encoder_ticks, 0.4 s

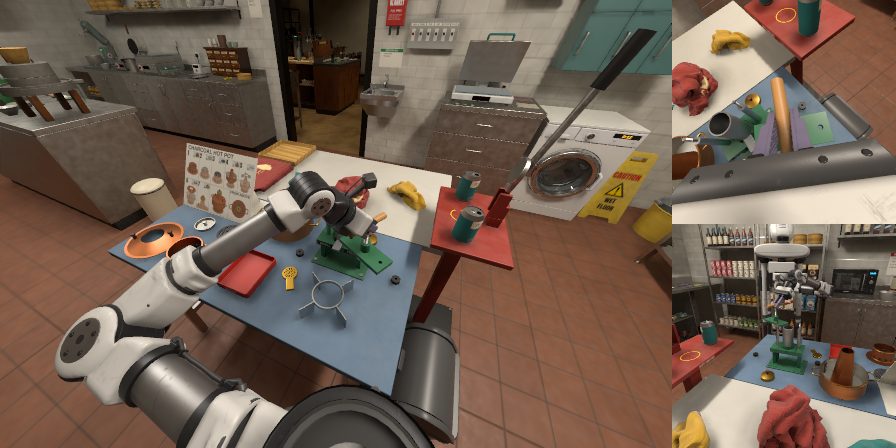R joints -78 84 69 131 87 64 -9, 687 -21 300, 50 -50 -70, -71 -71 0, 18. Torso joints 595. Base. Head 7 41. Camera 254 10 675, 75 9 -66, 12 -99 0
1162,3007,2836,3542,3042,2780,1941,18,595,0,0,2048,2128,2514

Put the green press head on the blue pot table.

1161,2907,2976,3565,3065,2746,2133,8,595,0,0,2048,2128,2514
